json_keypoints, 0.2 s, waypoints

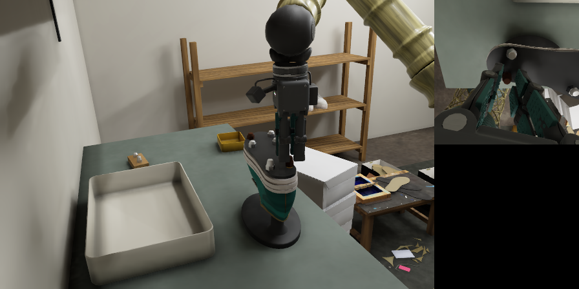R 512 -41 222, -1 -1 -100, 9 -100 1, 22. Base. Camera 581 648 517, 10 -92 -37, -99 -8 -7
{"arm": {"points": [512.3, -40.3, 342.5, 509.7, -20.4, 222.3, 513.7, -62.1, 222.6]}, "base": [0.0, 0.0, 0.000]}

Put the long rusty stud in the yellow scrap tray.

{"arm": {"points": [513.1, -41.0, 328.3, 512.4, -20.8, 208.1, 512.3, -62.7, 208.4]}, "base": [0.3, 0.0, 0.001]}
